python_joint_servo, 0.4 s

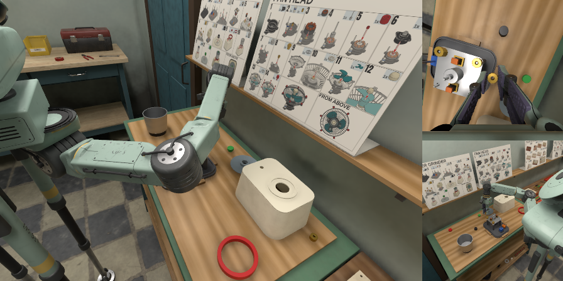R joints 52 98 -75 100 -68 99 -54, 698 31 150, -10 18 -98, 96 29 -4, 21. Torso joints 619. Base. Camera 365 -591 615, 40 71 -58, 88 -47 3
arm.servo_j([0.906, 1.717, -1.300, 1.738, -1.184, 1.729, -0.944])
arm.gripper.move(0.021)
torso.move(0.619)
base.move(0.000, 0.000, 0.000)

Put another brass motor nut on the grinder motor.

arm.servo_j([1.082, 1.797, -1.345, 1.739, -0.992, 1.763, -1.590])
arm.gripper.move(0.012)
